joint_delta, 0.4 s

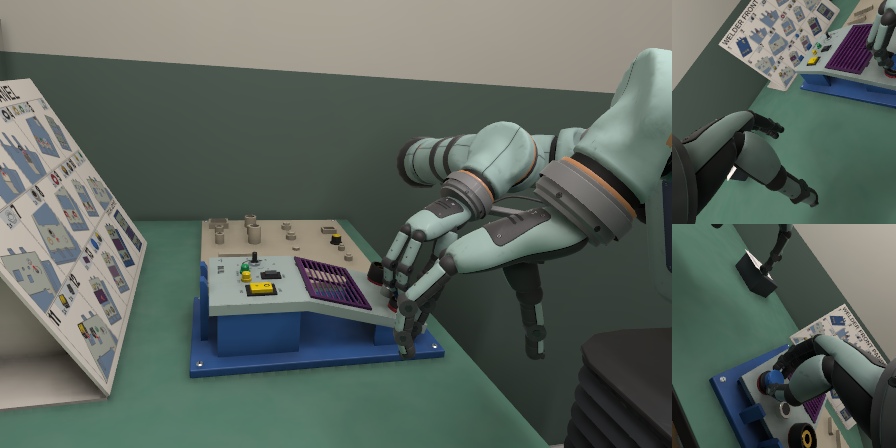R joints 83 57 -53 140 73 -106 100, 491 -66 60, 26 3 -96, 86 44 25, 16, tips 13 25 104, 21 53 105, 5 53 106. L joints 120 76 -83 132 97 -87 105, 503 133 105, 0 0 -100, -99 15 0, 81, tips 13 10 103, 17 -88 105, 3 -88 105. Torso joints 103. Base. Camera 661 447 294, -15 -94 -29, -99 13 7

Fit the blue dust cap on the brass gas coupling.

R488498496495483509491485t502520493i497490497m499489495 L499499500497500501498500t500501500i500500500m500500500
